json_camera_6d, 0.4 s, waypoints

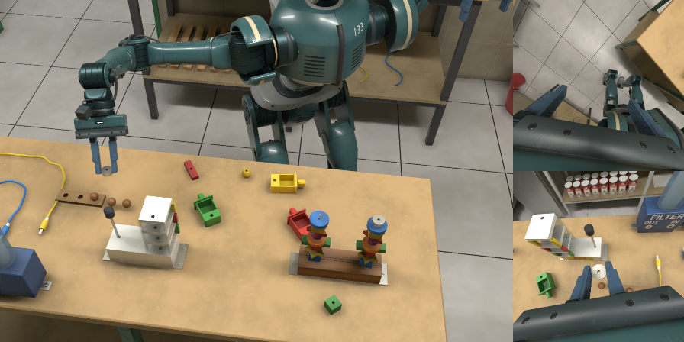R -346 -7 1250, 7 99 16, -99 8 -8, 25. L 561 -395 1335, 0 66 75, -93 27 -24, 110. Base. Camera 1114, 0 -66 -75
{"right": {"position": [-0.346, -0.007, 1.250], "rotation": [0.087, 0.149, -0.985, -0.994, 0.078, -0.076], "gripper": 0.025}, "left": {"position": [0.561, -0.395, 1.335], "rotation": [0.360, 0.699, -0.618, -0.933, 0.270, -0.239], "gripper": 0.110}, "base": [0.000, 0.000, 0.000]}

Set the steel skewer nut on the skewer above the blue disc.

{"right": {"position": [-0.214, -0.044, 1.198], "rotation": [0.032, 0.154, -0.988, -0.999, 0.033, -0.027], "gripper": 0.020}, "left": {"position": [0.561, -0.395, 1.335], "rotation": [0.360, 0.699, -0.618, -0.933, 0.269, -0.239], "gripper": 0.110}, "base": [0.000, 0.000, 0.000]}
